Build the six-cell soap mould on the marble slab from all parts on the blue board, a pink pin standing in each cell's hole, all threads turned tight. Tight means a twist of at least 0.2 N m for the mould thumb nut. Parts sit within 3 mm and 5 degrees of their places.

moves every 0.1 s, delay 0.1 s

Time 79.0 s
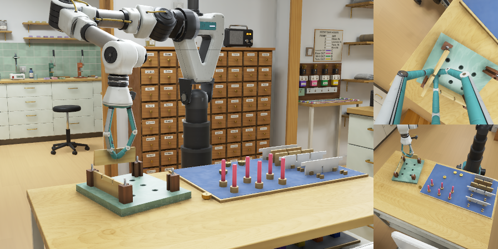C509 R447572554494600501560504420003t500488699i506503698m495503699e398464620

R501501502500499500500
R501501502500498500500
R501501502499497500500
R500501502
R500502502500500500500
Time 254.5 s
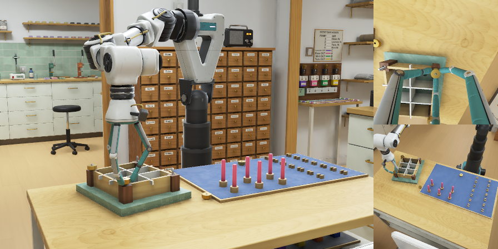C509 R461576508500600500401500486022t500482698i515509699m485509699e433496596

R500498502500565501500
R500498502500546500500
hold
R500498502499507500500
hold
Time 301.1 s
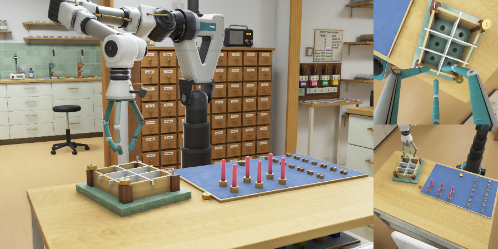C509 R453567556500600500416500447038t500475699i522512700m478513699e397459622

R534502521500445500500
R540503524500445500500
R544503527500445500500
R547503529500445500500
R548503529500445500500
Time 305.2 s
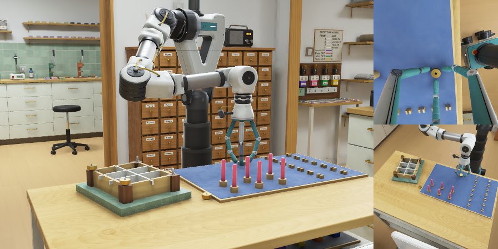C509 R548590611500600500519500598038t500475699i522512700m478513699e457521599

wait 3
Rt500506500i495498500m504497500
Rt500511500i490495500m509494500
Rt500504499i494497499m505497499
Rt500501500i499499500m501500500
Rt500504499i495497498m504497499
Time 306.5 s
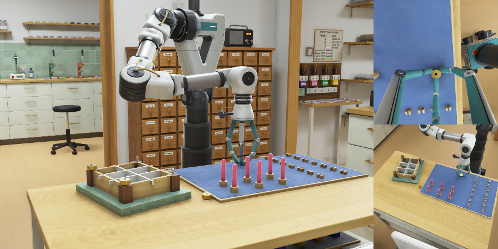C509 R548590611500600500519500598021t500484698i515509699m485509699e457521600

R500483501
R500474501
R500470501
R500472501
R500480501
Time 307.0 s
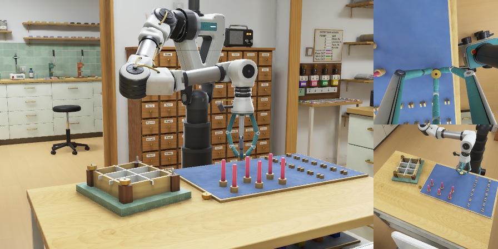C509 R548583611500600500519500598021t500484698i515509699m485509699e458518598

R500489502
R501494501
hold
hold
hold
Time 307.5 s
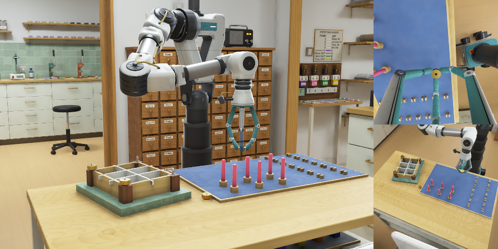C509 R548578611500600500519500598021t500484698i515509699m485509699e458517597

hold
hold
R500499502
R500500502i481490493
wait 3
R495498498500499500500
R487496495500497500500
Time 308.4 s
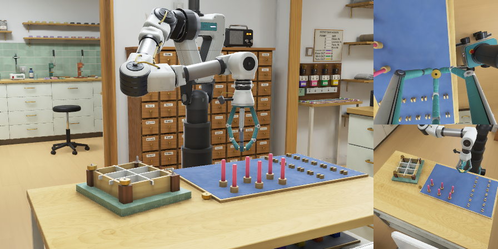C509 R548578611500600500519500598021t500484698i515509699m485509699e458517597

R473493487500493500500
R460490481500490500500
R447488474500486500500
R439487470500484501500
R434486467500483500500
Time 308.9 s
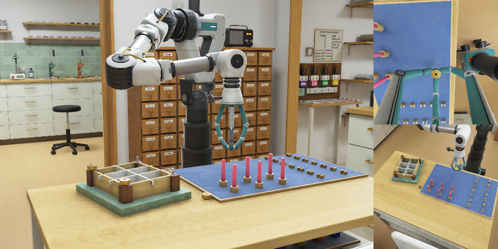C509 R535576604500600500508500600021t500484698i515509699m485509699e444509597

R433485467501483501500
R433485467501483500500
R433485468500483501500
R433485467500482500500
R433485467500481501500
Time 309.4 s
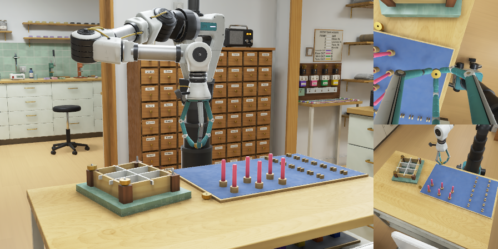C509 R506570589500600501482499598021t500484698i515509699m485509699e416488605

R433485466500478500500
R433487467500476501500
R434489468499479500500
R439493470499485500500
R451501476499492500500t500512497m518490493
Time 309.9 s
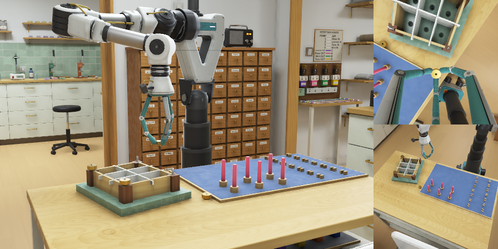C509 R476565574500600501452499588021t500484698i515509699m485509699e400467618

R466509483
R482515491
R492516497
R498511501
R500505502
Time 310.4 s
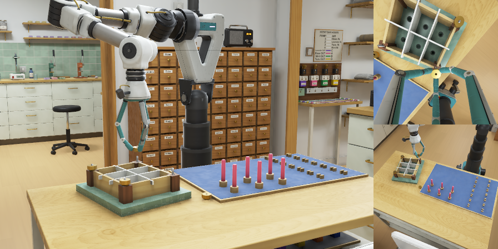C509 R462569567500600500446499584021t500484699i515509699m485509699e397462622

R501501502
hold
hold
hold
R501501501500499500500
R501504501
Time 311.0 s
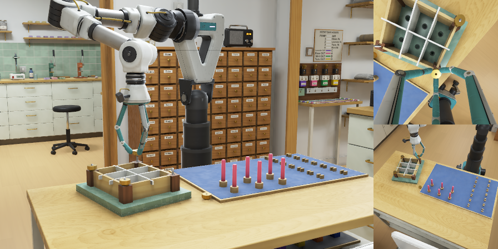C509 R461571567500600500446500584021t500484699i515509699m485509699e397462622

R501507501500499499500
R501508502
R500508502
R500507502
R500505501
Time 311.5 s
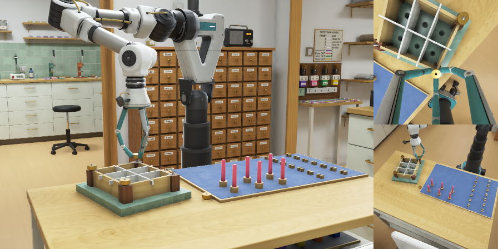C509 R462574567500600500445500583021t500484699i515509699m485509699e397463621

hold
hold
hold
R501500502500510500500
R500500502500522500500
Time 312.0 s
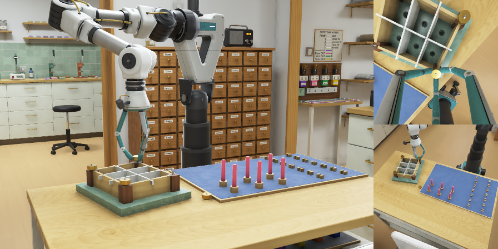C509 R462575567500600500445500583021t500484699i515509699m485510699e398464621

R500500502500541501500
R500499502500556501500
R500499502500566500500
R500499502500570500500
R500499502500571500500i481492493m516489494
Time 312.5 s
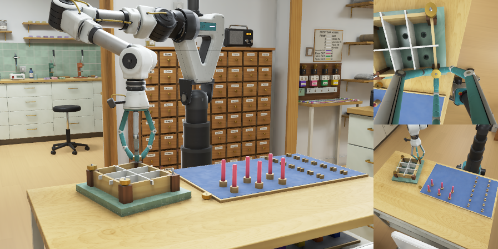C509 R462575567500600500503500600021t500484699i516508699m486510699e398464621

R500500502500571500500
R500499502500571500500e499505500
R501499502500571500500
R501499501500571500500
R501499502500571500500
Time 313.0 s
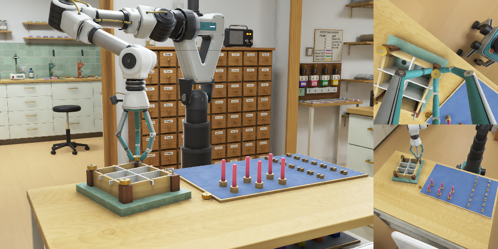C509 R461575567500600500589500545021t500484699i515508699m485509699e397464621

R501499501500571500500
R501499501500571500500
R501499501500571500500
R501499501500571500500
R501499501500571500500
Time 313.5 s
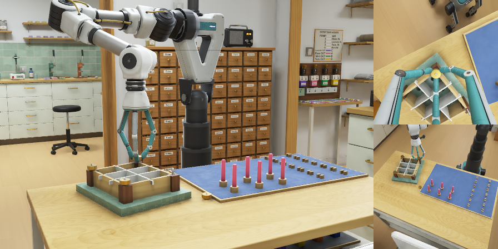C509 R461576567500600500582500443021t500484699i515508699m485509699e397465621

R501499501500571500500
R500499501499571500500
R500499501499571500500
R500499501499571500500
R500499501500571500500
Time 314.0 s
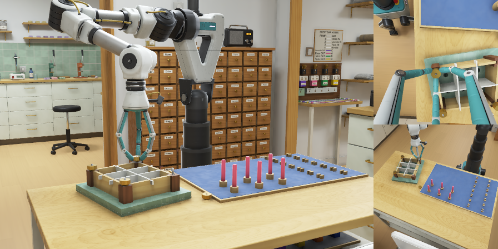C509 R461576567500600500489500401021t500484699i515508699m485509699e397464621

R500499501500571500500
R500499501500571500500
R500499501500571500500
R500499501500567500500
R500499501500547500500
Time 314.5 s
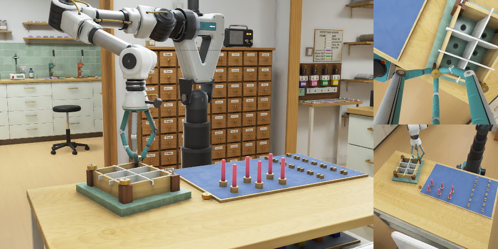C509 R462576567500600500407500463021t500484699i515508699m485509699e397464621

R500499501500524500500t500513496i481493493
hold
hold
hold
R500499502500496501500t500509497i486494495m513492495
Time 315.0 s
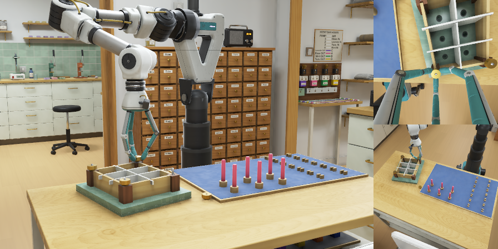C509 R462576567500600501400500504021t500484699i515509699m485509699e397464621

R500499502500493501500t500503499i495498499m504497499
R500499502500491500500t500499500i501500500m500501500
R500499502499487500500t500499500i501501500m499501500
R500499502499470500500t500499500i502501500m499502500
R500499501500451500500t500498500i502501500m498502500e498502501
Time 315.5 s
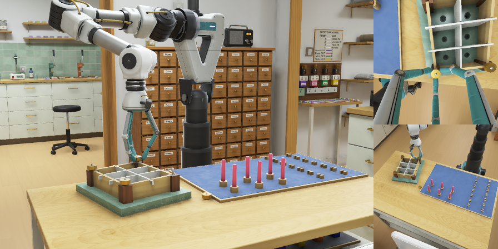C509 R462576567500600500400500494025t500482699i516510699m483509699e398464621

R500498501500437500500t500494500i505502500m496503500
R500498501500432500500t500493500m496502500
R500499502500431500500t500496500
R501499501500431500500
R501499501500431500500m499500500
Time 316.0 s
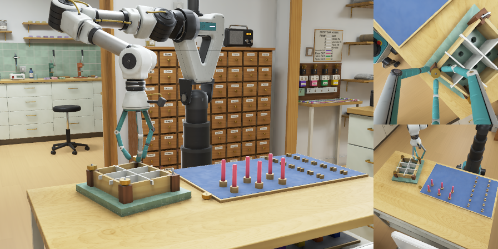C509 R461576567500600500441500419037t500474699i521513699m479513699e397464621

R501498501500431500500
R501498501500431500500
R500498502500431500500
R500499502500430500500
R500499501500430500500
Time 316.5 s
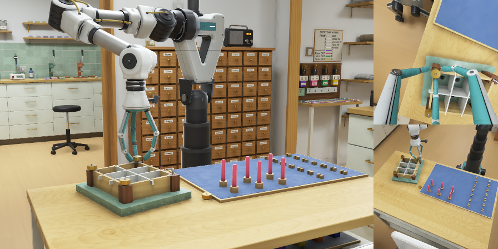C509 R462576567500600500540500409038t500475699i521513699m478513699e398464621

R501498501500430500500
R500499501500431500500e498503501
R500499501500431500500
R500499501500431500500
R501498501500431500500
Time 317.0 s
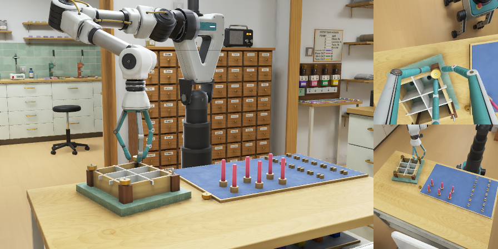C509 R461576567500600500600500490038t500475699i521513699m478513699e397464621

R501499502500431500500
R500498502500431500500
R500498502500430500500
R500498501499430500500
R501499501500430500500
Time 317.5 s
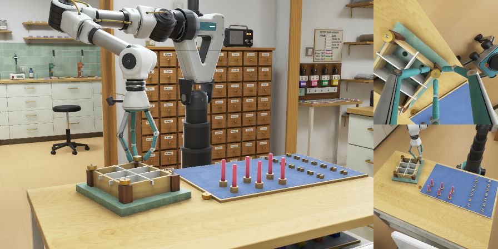C509 R461576567500600501558500581038t500475699i521513699m478513699e398464621

R500499501500431500500
R501499501500431500500
R500499502500431500500
R500498502500434499500
R500498501500454499500
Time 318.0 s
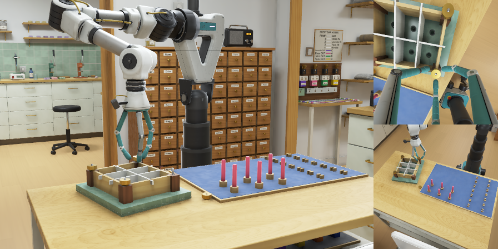C509 R461576567500600501458499591038t500475699i521513699m478513699e398464621

hold
R501499501499493500500
hold
R500499502
hold
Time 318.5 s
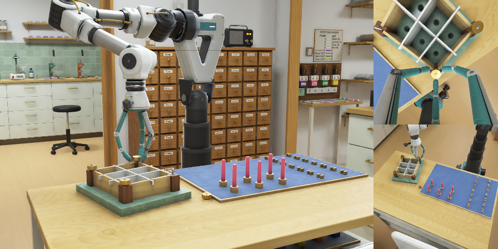C509 R462576567500600500425500566038t500475699i521513699m478513699e398464621

Rt500503500i498498500m502499500
Rt500508500i493496500m507496500
Rt500501500i498499500m502499500
Rt500506499i492496498m508495498
Rt500504500i497498500m503499500
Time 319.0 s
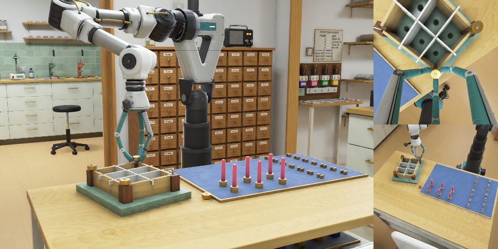C509 R461576567500600500425500566027t500480699i517510699m483510699e398463621

Rt500504500m503498500
Rt500501499i498498499m503498499
Rt500506497i490494496m510494496
Rt500512496i484491494m516491494
Rt500513496i484491494m516491494
R501498502500502500500
R500498502500510500500
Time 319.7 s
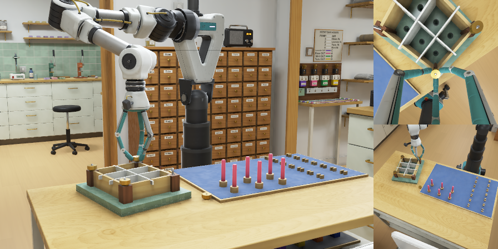C509 R461576567500600500425500566022t500483698i515508699m485509699e398463621

R500498502500521500500t500511497i484492494
R500498502500539500500m515490494
R500498502500554500500
R500498502500564500500
R501498502500567500500e498505501
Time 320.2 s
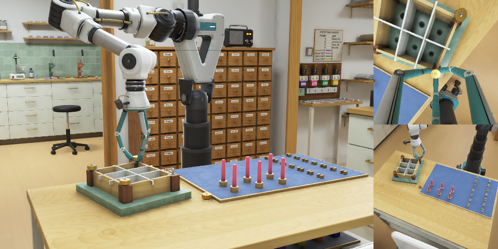C509 R461576567500600500457500590022t500482699i515508699m485509699e398463621

R501498501500568500500
R501498501500568500500
R500498501500568500500
R500498501500568500500
R500498501500568500500
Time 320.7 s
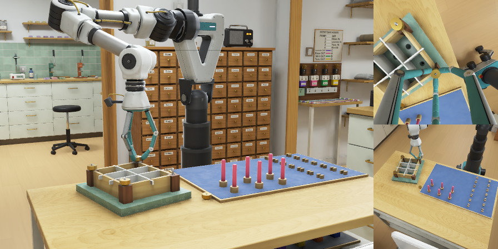C509 R461576567500600500555500584022t500482699i514508699m485509699e397464621

R500498501500568500500
R500498501500568500500
R500498501500568500500
R500498502500568500500
R500498502500569500500
